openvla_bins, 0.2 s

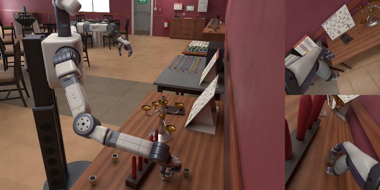R 116 367 999, -1 92 40, 63 -30 72, 48, tips 15 15 124, 24 78 125, 6 78 125, -10 40 66, -21 39 59. L -140 -319 1714, -2 92 40, -97 -11 21, 55, tips 15 -12 125, 24 -82 125, 6 -82 126, -10 -40 66, -21 -39 59. Base. Camera 769, 2 -92 -40

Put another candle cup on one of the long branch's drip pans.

128 128 128 128 128 128 106 128 131 128 128 125 128 128 125 128 128 128 128 128 128 128 128 128 128 128 128 128 147 128 128 128 128 128 128 128 128 128 128 128 128 128 128 128 128 128 128
